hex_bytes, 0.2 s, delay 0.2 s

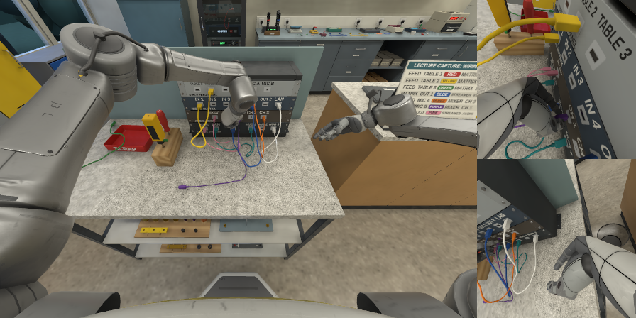R 321 413 488, -85 43 -31, 0 59 81, 14, tips 15 29 134, 16 72 136, 7 47 80, -11 43 71. L -4 422 620, 39 68 62, 86 -50 1, 1, tips 16 -36 134, 19 -58 136, 7 -47 75, -11 -43 66. Base. Head 0 48. Camera 1410, 0 75 67, 100 0 0

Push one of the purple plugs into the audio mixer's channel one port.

800800800800800800DC5800800800800800800800800800800800800800800800800800800FFF8008008008008008008018007F48007F97E8800800800800800
